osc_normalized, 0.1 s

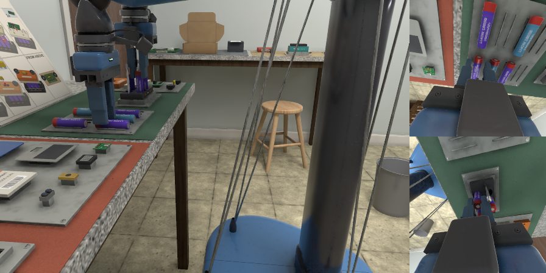R 411 26 880, 0 0 -100, 100 1 0, 17. L 414 251 831, 0 0 -100, 1 -100 0, 28. Base. Camera 156 806 1001, 10 -93 -35, -99 -11 0

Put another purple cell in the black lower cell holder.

[0.006, 0.000, -0.017, 0.000, 0.000, 0.000, 0.73, -0.004, 0.000, -0.012, 0.000, 0.000, 0.000, 0.40, 0.000, 0.000, 0.000]
